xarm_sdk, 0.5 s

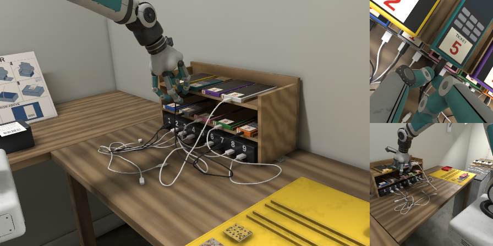R 673 149 178, 45 3 -89, -11 -99 -8, 28, tips 0 -8 146, -20 7 93, 3 8 147, -29 39 146, -46 -15 147. Base. Camera 165 -793 459, 45 83 -34, 86 -50 -7
arm.set_servo_cartesian([673.1, 148.8, 177.6, -174.6, -26.5, -8.6])
arm.set_gripper_position(148)
arm.move_thumb(0.0, -7.6, 146.4)
arm.move_index(-20.2, 6.6, 92.9)
arm.move_middle(3.2, 8.3, 147.0)
arm.move_ring(-28.8, 39.4, 146.4)
arm.move_little(-46.4, -15.2, 146.9)
base.move(0.0, 0.0, 0.0)

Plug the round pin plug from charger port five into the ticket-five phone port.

arm.set_servo_cartesian([677.1, 149.3, 177.8, -174.5, -26.7, -7.7])
arm.set_gripper_position(158)
arm.move_thumb(0.0, -8.7, 146.5)
arm.move_index(-20.1, 6.6, 93.2)
arm.move_middle(10.5, -1.9, 144.4)
arm.move_ring(-28.8, 39.5, 146.4)
arm.move_little(-46.5, -15.0, 147.0)
base.move(0.1, 0.0, 0.0)
